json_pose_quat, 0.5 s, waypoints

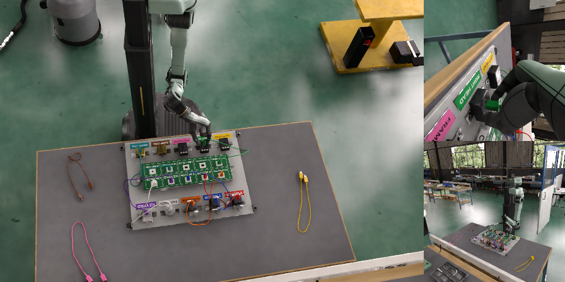R 194 -464 854, 14 -70 -70, 98 18 1, 12, tips 20 36 148, 20 80 150, 8 53 82, -14 50 74. Base. Camera 50 -1500 2754, 9 48 -87, 100 -4 8
{"arm": {"position": [0.194, -0.464, 0.854], "rotation": [0.302, 0.592, 0.706, -0.244], "gripper": 0.012, "thumb": [0.020, 0.036, 0.148], "index": [0.020, 0.080, 0.150], "middle": [0.008, 0.053, 0.082], "ring": [-0.014, 0.050, 0.074]}, "base": [0.000, 0.000, 0.000]}

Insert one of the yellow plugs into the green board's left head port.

{"arm": {"gripper": 0.023, "thumb": [0.020, 0.027, 0.149], "index": [0.020, 0.086, 0.150], "middle": [0.007, 0.053, 0.089], "ring": [-0.014, 0.048, 0.079]}}
